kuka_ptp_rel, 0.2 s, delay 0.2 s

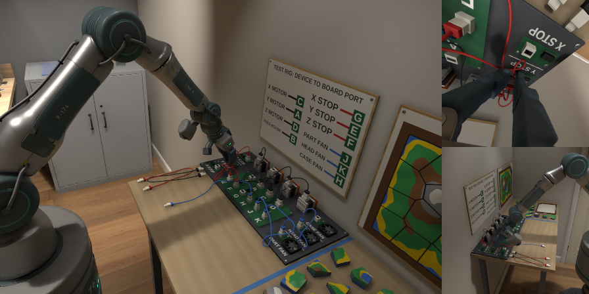R joints -41 40 99 -8 12 14, 561 446 46, 39 30 -87, -56 83 3, 12. Torso joints 159. Base. Camera 431 -500 628, 9 87 -49, 100 -8 5

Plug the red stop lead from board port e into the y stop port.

PTP_REL {A1 -0.03, A2 -0.06, A3 -0.02, A4 -0.05, A5 0.07, A6 0.08}
GRIP(0.0)
